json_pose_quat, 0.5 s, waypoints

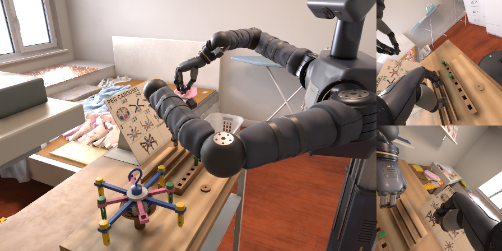R 542 -112 1154, 16 8 -98, 96 24 18, 0, tips 13 44 122, 22 51 126, 4 51 126, -12 51 122, -28 53 109. L 523 64 1039, 0 1 -100, 25 97 1, 31, tips 15 -24 124, 24 -69 125, 7 -71 125, -10 -40 66, -21 -39 59. Base. Camera 328 914 1486, 17 -89 -41, -98 -19 0
{"right": {"position": [0.542, -0.112, 1.154], "rotation": [0.038, 0.612, 0.786, 0.082], "gripper": 0.000, "thumb": [0.013, 0.044, 0.122], "index": [0.022, 0.051, 0.126], "middle": [0.004, 0.051, 0.126], "ring": [-0.012, 0.051, 0.122], "little": [-0.028, 0.053, 0.109]}, "left": {"position": [0.523, 0.064, 1.039], "rotation": [0.000, -0.126, -0.992, -0.003], "gripper": 0.031, "thumb": [0.015, -0.024, 0.124], "index": [0.024, -0.069, 0.125], "middle": [0.007, -0.071, 0.125], "ring": [-0.010, -0.040, 0.066], "little": [-0.021, -0.039, 0.059]}, "base": [0.000, 0.000, 0.000]}

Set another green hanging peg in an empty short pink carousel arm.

{"right": {"position": [0.550, -0.184, 1.146], "rotation": [0.049, 0.674, 0.735, 0.052], "thumb": [0.015, 0.043, 0.123], "index": [0.021, 0.049, 0.125], "middle": [0.004, 0.050, 0.125], "little": [-0.027, 0.053, 0.109]}, "left": {"position": [0.476, -0.020, 0.976], "rotation": [-0.001, -0.297, -0.955, 0.002], "little": [-0.022, -0.039, 0.058]}}
